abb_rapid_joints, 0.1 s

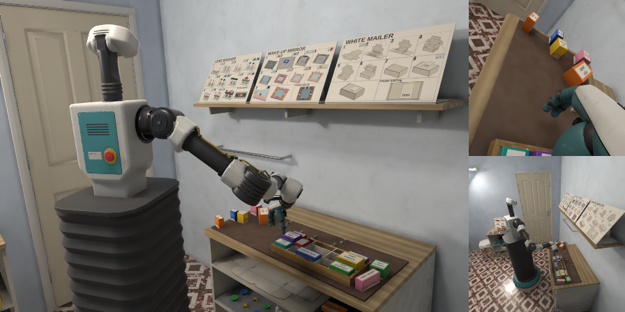R joints -11 55 91 83 -53 -53, 365 -456 101, 1 -2 -100, 75 66 0, 76, tips 15 1 125, 23 92 126, 7 93 126, -10 40 66, -21 39 59. Torso joints 460. Base. Camera -925 -728 699, 92 32 -21, 32 -95 -6
MoveAbsJ [-10.9,54.9,90.6,83.0,-52.8,-53.3], vmax, fine, tool0;
g_MoveTo 75.8;
Set_thumb [14.7,1.4,124.7];
Set_index [23.4,91.7,125.8];
Set_middle [6.5,92.7,125.7];
Set_ring [-9.8,40.0,65.7];
Set_little [-21.3,38.9,59.3];
Set_torso [460.1];
Set_base [0.0,0.0,0.0];

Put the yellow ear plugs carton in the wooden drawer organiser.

MoveAbsJ [-6.9,45.9,94.4,65.2,-54.1,-36.4], vmax, fine, tool0;
g_MoveTo 59.3;
Set_thumb [14.7,11.5,124.6];
Set_index [23.4,81.3,125.7];
Set_middle [6.5,81.6,125.7];
Set_ring [-9.9,40.2,65.0];
Set_little [-21.0,39.0,59.4];
Set_base [-0.1,-0.1,0.0];
